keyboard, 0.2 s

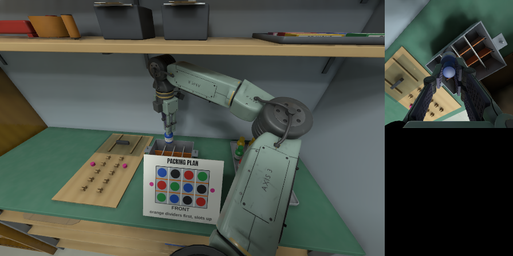R -104 344 466, -4 100 5, 70 6 -71, 22. Base. Camera 527, 0 60 80, 100 0 0

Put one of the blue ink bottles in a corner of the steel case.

> a28 f2 w1 e3 x5
